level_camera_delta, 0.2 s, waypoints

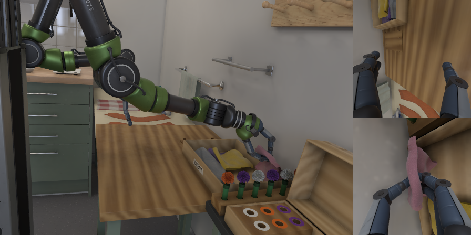R 340 350 859, 65 75 -11, -76 63 -15, 0, tips 0 -7 143, 12 8 145, -12 9 145. L -106 321 1138, 66 75 -2, -74 64 -17, 126, tips 0 75 145, 12 -74 147, -12 -74 147. Camera 455, 3 28 96, 99 -10 0

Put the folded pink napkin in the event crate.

R490513498t500511495i500491497m500491496 L500500500t500500500i500500500m500500500
